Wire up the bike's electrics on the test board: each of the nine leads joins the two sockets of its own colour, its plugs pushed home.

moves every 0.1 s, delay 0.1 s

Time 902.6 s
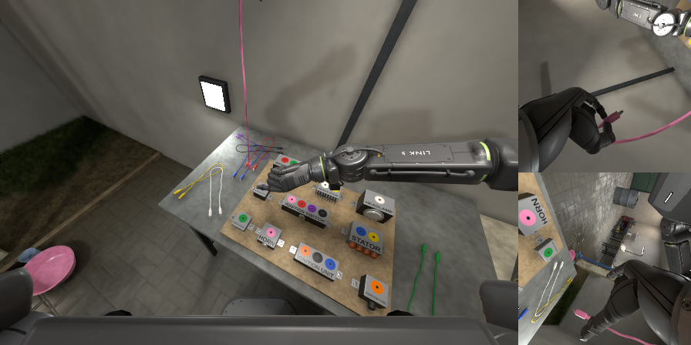C551 R509598326440549563429503430061t513489603i513589604m505537563r491534556l482532550e611544284 L500501338500549587400506497001t515470591i516451592m505462552r491464547l482465542e410508285 E500550

Lt502492495
hold
hold
hold
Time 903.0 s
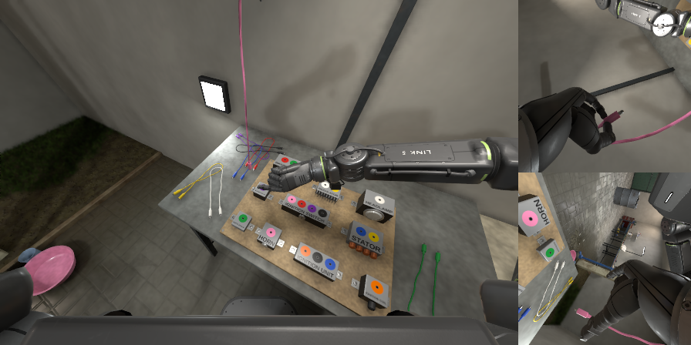C551 R510598327440549563429503430061t513489603i513589604m505537563r491534556l482532550e611544284 L500501338500549587400506497001t516470591i516451592m505462552r491464547l482465542e410508285 E500550

hold
hold
hold
hold
R498496502500498500500t500505501i500495501
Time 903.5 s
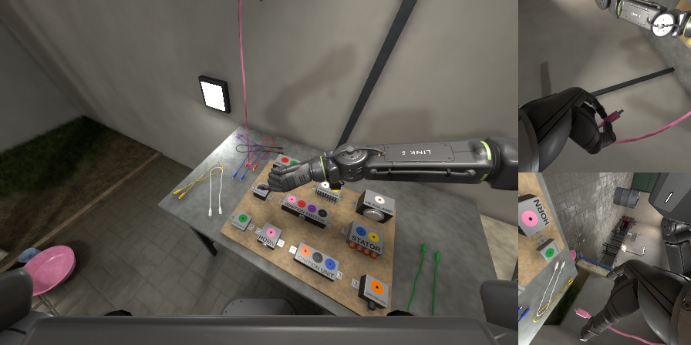C551 R510598326440549563429503430061t513489603i513589604m505537563r491534556l482532550e611544284 L500501338500549587400506497001t516470590i516451592m505462552r491464547l482465542e410508285 E500550

R497493507500494500500t500509500i500490499
R493493516500490500500t500511496i500488494
R489497524500487500500t500513489i500487487
R481503529500487500500t500512487i500489488
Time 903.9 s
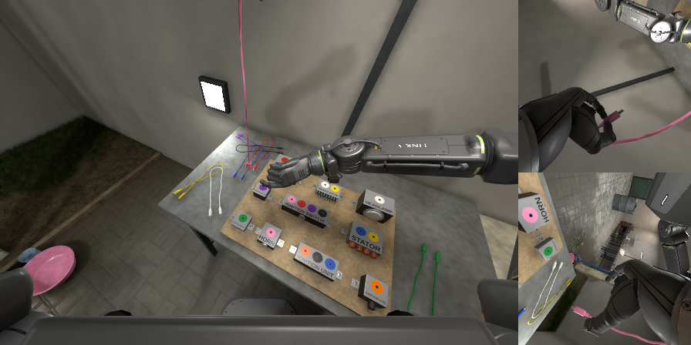C551 R508596331434549557436503423040t513502600i513574599m505537563r491534556l482532550e608544288 L500501338500549587400506497001t516470590i516451592m505462552r491464547l482465542e410508286 E500550

R474506529500489500500t500511490i500490493
R473506523500493500500t501511495i501490498
R477504516t501510499i501489500e473503521
R486502508t501511500e482500513
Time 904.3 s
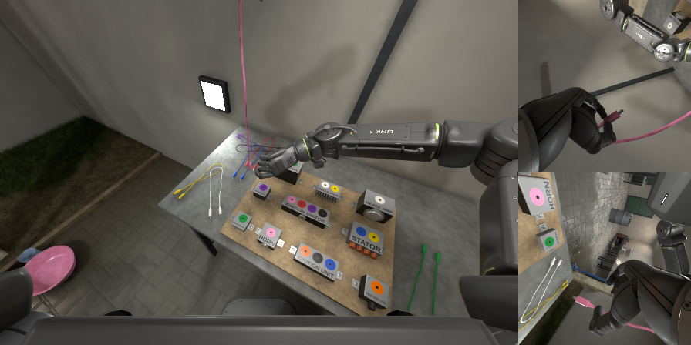C551 R500598339429549550444502417020t514516591i514561592m505537563r491534556l482532550e598546296 L500501337500549587400506497001t516470590i516451592m505462552r491464547l482465542e410508285 E500550

R493500503t501508500i501495500e490500507
R498500500501500500500i501496500
Rt499495500i500497499r500500499
Rt499500498i501491496m500500498r500500498l500501498
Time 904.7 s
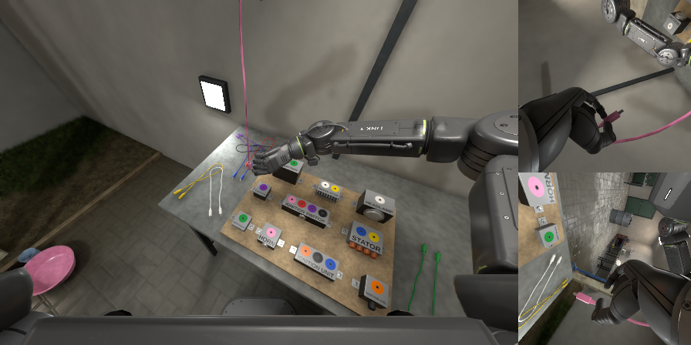C551 R498599340429549550444503417010t514523591i515555592m505537563r491534556l482532550e596546298 L500501337500549587400506497001t516470590i516451592m505462552r491464547l482465542e410508285 E500550

Rt500500499i500499500m501500500r500500499l500501500
R500499499t501503500i500501501r500500501
Rt501502500i500500501m500500501r500500501
R501499499t500502501i499502501 L500499498
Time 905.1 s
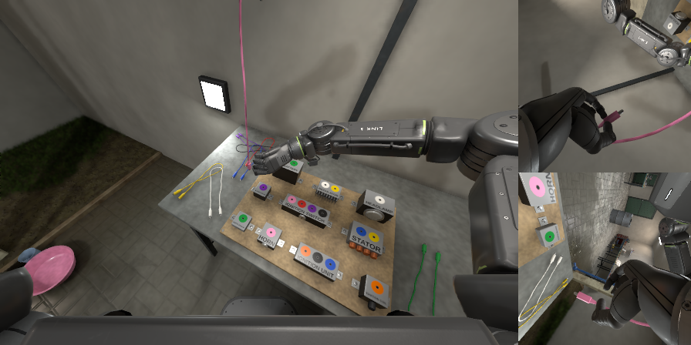C551 R498599340429549550444503417008t515524590i515552591m505537562r491534556l482533550e596546298 L500501337500549587400506497001t516470590i516451592m505462552r491464547l482465542e410508285 E500550

Rt500501500i500501500
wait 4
R499505500
R497511502499499500500 Lt500492496
R492516505
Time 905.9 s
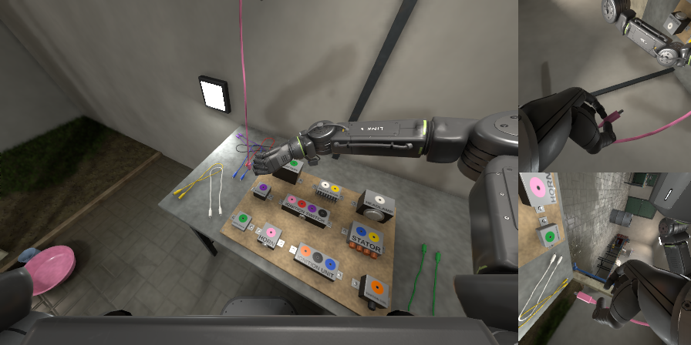C551 R498599341429549550444503417008t514525590i515554591m505537562r491534556l482533550e595547298 L500501337500549587400506497001t516470590i516451592m505462552r491464547l482465542e410508285 E500550

R488518509
R484514511
R482509511
R484503509
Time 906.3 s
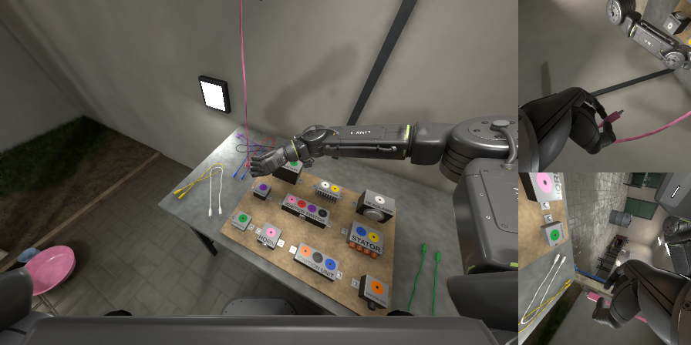C551 R494605344428550549445502416008t514525590i515554591m505537562r491534556l482533550e590551301 L500501337500549587400506497001t516470591i516451592m505462552r491464547l482465542e410508285 E500550

R488501506
hold
hold
hold
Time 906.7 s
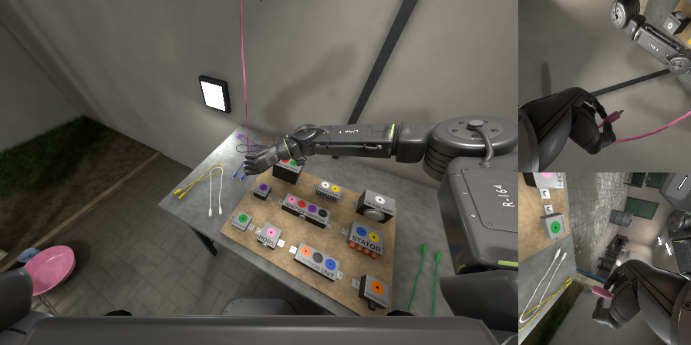C551 R491606346428550549445502417008t514525590i515554591m505537562r491534556l482533550e587552303 L500501337500549587400506497001t516470591i516451592m505462552r491464547l482465542e410508285 E500550

R500499499
hold
hold
hold
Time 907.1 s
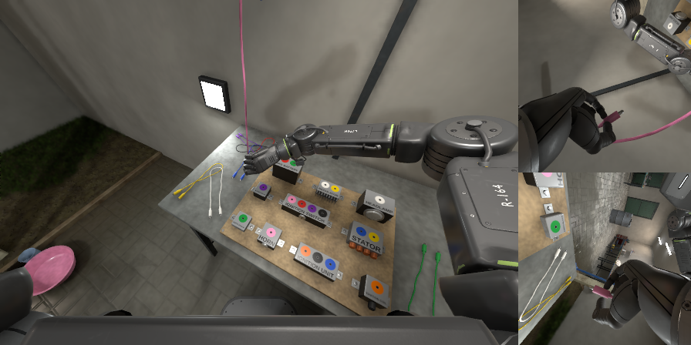C551 R490606346428550549445502417008t514525590i515554591m505537562r491534556l482533550e587552303 L500501337500549587400506497001t516470591i516451592m505462552r491464547l482465542e410508285 E500550

hold
hold
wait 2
Rt500505500i500495500
hold
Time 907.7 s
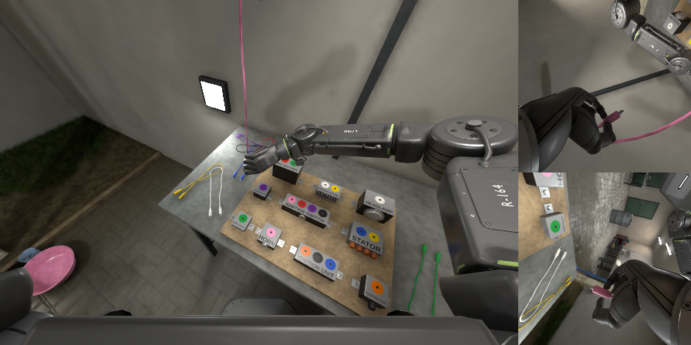C551 R490605346428549549445502417007t515525590i515553591m505537562r491534556l482533550e587552303 L500501337500549587400506497001t516470591i516451592m505462552r491464547l482465542e410508285 E500550

Rt500504500i500495500
Ri501495500
Rt501501498i501496498l501500499
Rt501508495i502491494m500500497r500500498l501500498
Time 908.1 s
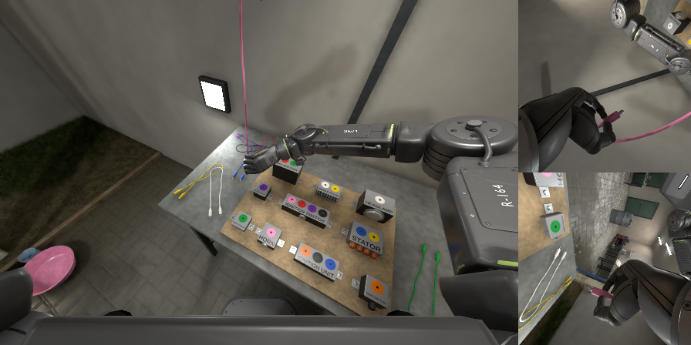C551 R490605346428549549445502417002t515528591i515549592m505537562r491534556l482533550e587552303 L500501337500549587400506497001t516470591i516451592m505462552r491464547l482465542e410508285 E500550

Rt502514491i503487490
Rr500500497l500500498
Rt502516492i503486492m500500497l500500498
Rt501513494i502487493r500500498
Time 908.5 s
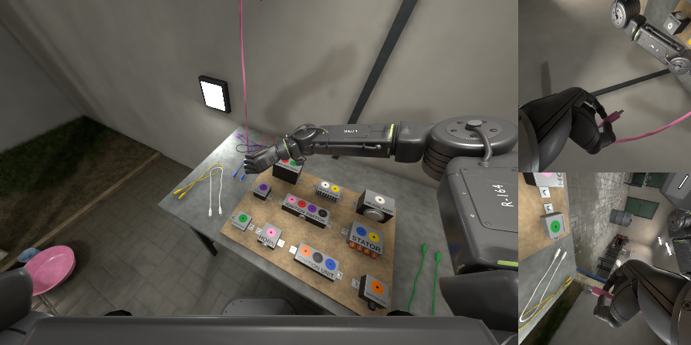C551 R490605346428549549445502417001t515529589i515548591m505537559r492534553l482533548e587552303 L500501337500549587400506497001t516470591i516451592m505462552r491464547l482465542e410508285 E500550

Rt501508496i502492496m500500497r500500498l501500498
Rt500506497i501493496m500500497r500500498
Rr500500498l500500498
Rm500500498r500500498l500500498
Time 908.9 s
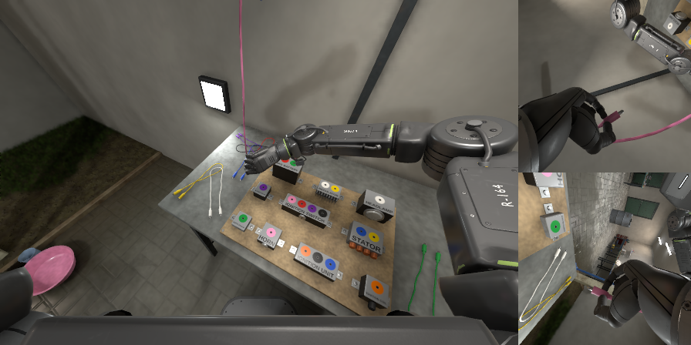C551 R490605346428549549445502417001t515529590i516548591m505537555r492533551l482533546e587552303 L500501337500549587400506497001t516470591i516451592m505462552r491464547l482465542e410508285 E500550

R500498499m500500498r500500498 L495501501
R500495499 L487503505
R500491499 L472507511
R499487499t501508496m500501499r500501499l500501499 L456511518
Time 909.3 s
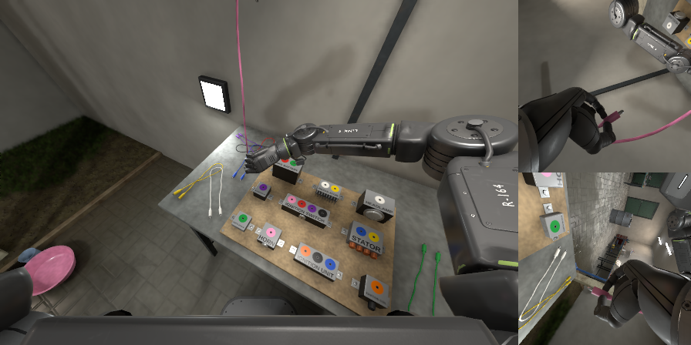C551 R490604346428549549445502417001t515529590i515548591m505537553r492533549l482533544e587551303 L497502339500549587400506497001t516470591i516451592m505462552r491464547l482465542e407510285 E500550

R499486499i501492496 L448513522e467526491
R499486498 L449514522
R499489498t501509496i502492495r500501499l500501499 L461510516
R500493498500500501500i502491495 L479506508
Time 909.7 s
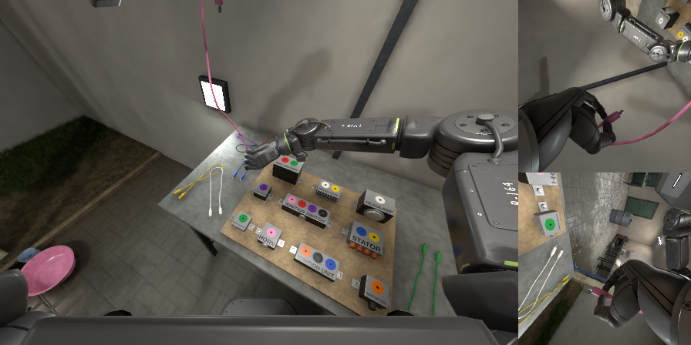C551 R491600346428550549445502417001t515529590i515548591m505538553r492534548l482535543e588548303 L481506346501549587400507497001t516470591i516451592m505462552r491464547l482465542e398518282 E500550

hold
Rr499501500
hold
hold
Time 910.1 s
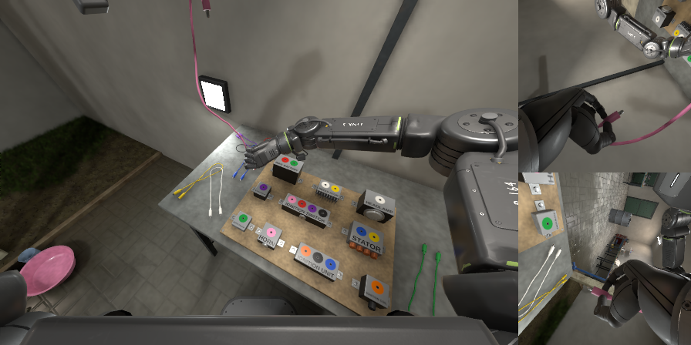C551 R490599346428549549445502417001t515529590i516548592m505538553r491535547l482535543e588548303 L479507347500549587400506497001t516470591i516451592m505462552r491464547l482465542e396519281 E500550

hold
hold
hold
hold
hold
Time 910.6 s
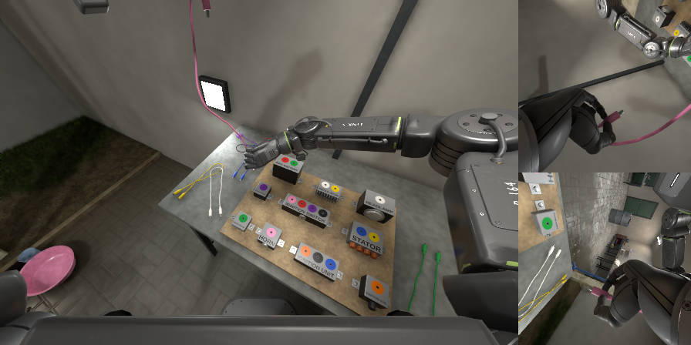C551 R490599346428549549445502417001t515529590i516548592m505538553r491535547l482535543e588548303 L479507347500549587400506497001t516470591i516451592m505462552r491464547l482465542e396519281 E500550

L501499498
hold
Lt500493497i500508495
hold
hold
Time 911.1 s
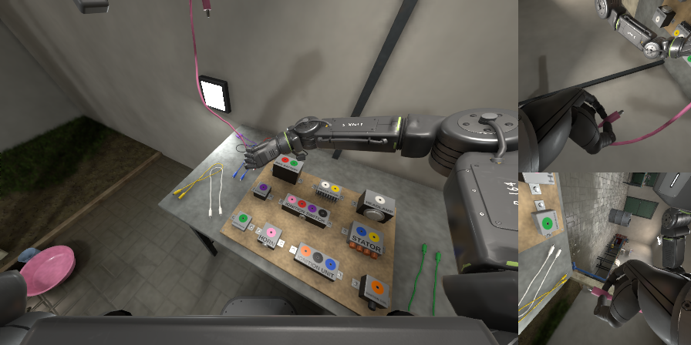C551 R490599346428549549445502417001t515529590i516548592m505538553r491535547l482535543e588548303 L479507347500549587400506497001t516471591i515451592m505462552r491464547l482465542e396519281 E500550

hold
hold
hold
B500501497
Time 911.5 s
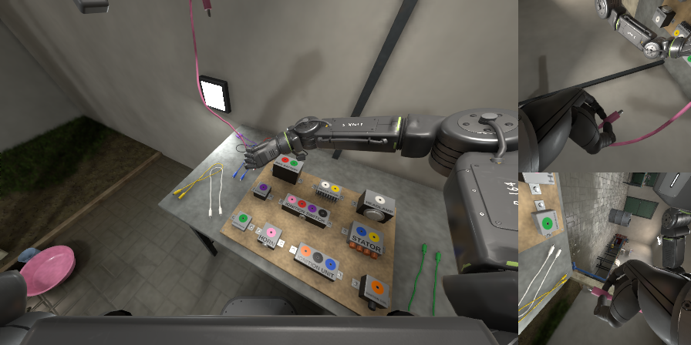C551 R490599346428549549445502417001t515529590i516548592m505538553r491535547l482535543e588548303 L479507347500549587400506497001t516471591i515451591m505462552r491464547l482465542e396519281 E500550

B501505489
B502510478
B503516466
B504521455
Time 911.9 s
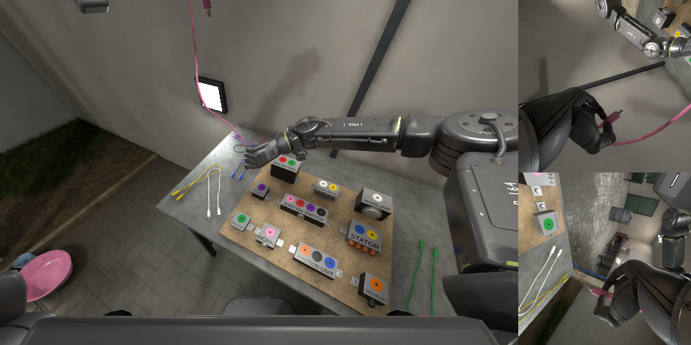C551 R490599346428549549445502417001t515529590i516548592m505538553r491535547l482535543e588548302 L479507347500549587400506497001t516471591i515452591m505462552r491464547l482465542e396519283 E500550

B506525445
B507528437
B507531430
Rt502509495r500501499 B508534424
